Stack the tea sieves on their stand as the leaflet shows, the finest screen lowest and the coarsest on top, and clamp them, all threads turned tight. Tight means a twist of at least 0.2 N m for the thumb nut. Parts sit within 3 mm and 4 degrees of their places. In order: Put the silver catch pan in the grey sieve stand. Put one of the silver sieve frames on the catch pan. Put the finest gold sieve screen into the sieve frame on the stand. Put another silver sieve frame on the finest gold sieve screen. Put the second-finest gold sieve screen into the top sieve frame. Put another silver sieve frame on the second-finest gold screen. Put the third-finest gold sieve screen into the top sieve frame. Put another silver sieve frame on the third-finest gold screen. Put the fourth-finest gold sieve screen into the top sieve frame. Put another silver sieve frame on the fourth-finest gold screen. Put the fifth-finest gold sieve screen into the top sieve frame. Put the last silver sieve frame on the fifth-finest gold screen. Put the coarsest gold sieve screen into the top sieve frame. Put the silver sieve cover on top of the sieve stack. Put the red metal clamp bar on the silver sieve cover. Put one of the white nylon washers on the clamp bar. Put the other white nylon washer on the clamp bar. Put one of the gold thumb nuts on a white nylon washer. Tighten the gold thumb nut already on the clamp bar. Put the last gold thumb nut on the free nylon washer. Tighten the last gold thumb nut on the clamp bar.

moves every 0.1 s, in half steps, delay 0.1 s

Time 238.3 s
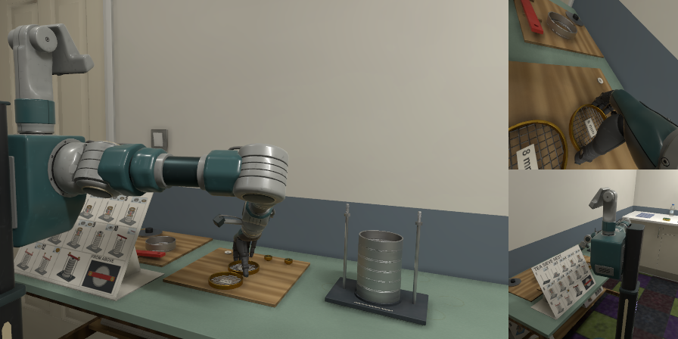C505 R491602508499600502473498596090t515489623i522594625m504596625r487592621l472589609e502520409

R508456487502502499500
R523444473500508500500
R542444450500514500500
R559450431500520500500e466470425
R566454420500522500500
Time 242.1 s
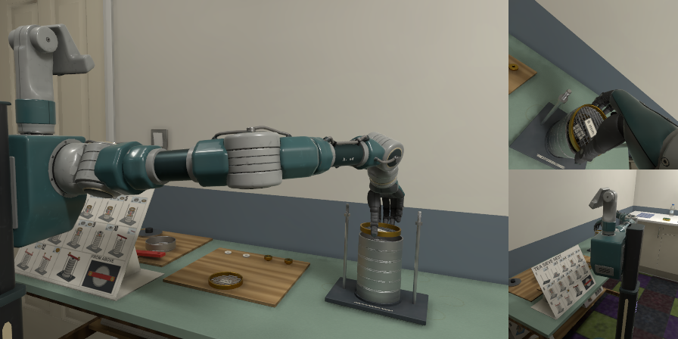C505 R578560464501600500547499588091t515489623i521594625m504596625r487592622l472589609e498513399

R498514501
R498508501
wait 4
Rt500516504i499491501m500495500r500498500
Rt500501500i500500501m500499500r500500501
Rt500499500i500501500m500501500r500501500l500501500
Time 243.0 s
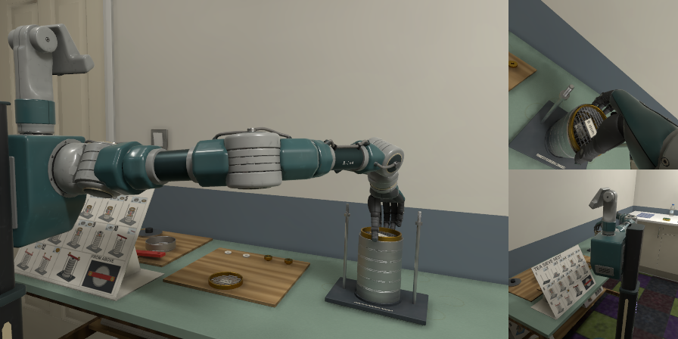C505 R578562464502600500547499588091t515489623i521594625m504596625r487592622l472589609e498513400

Rt500499499i500501500m500502500r500502500l500502500
Rt500499499i500502500m500503500r500503500l500502500
Rt500498498i500503500m500503500r500503500l500503499
Rt500495497i500507499m500509500r500508500l500506497
Rt500497498i500509498r501510499l500508496
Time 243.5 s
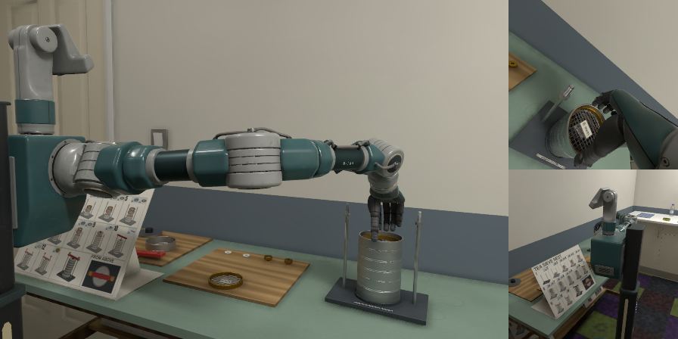C505 R578562464502600500547499588096t515485621i521598625m504600625r487596622l472593608e498513400

Rt500499500r500509499l500512494
Rt500502502i500503500r500506499
Rt500503502l499506497
Rt500504502l500502499
hold
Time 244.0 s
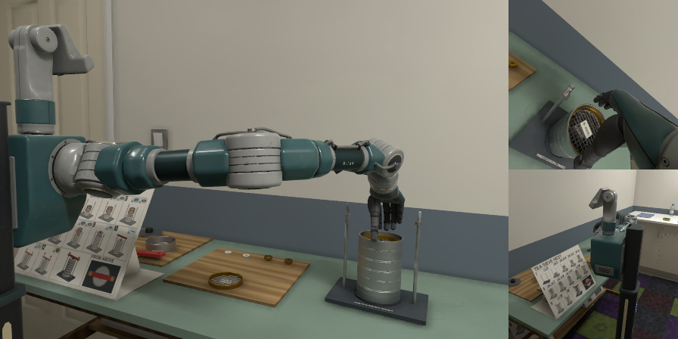C505 R578562464502600500547500588096t515485622i521607624m504607625r487607621l472604602e498513400

hold
R496482499t500493496i500506496m500506496r500506497l500506496
R489466504t500490494i500508495m500508495r500508495l500507495
R462470519500494500500t500493496l500506495
R434486535500490500500t500498498
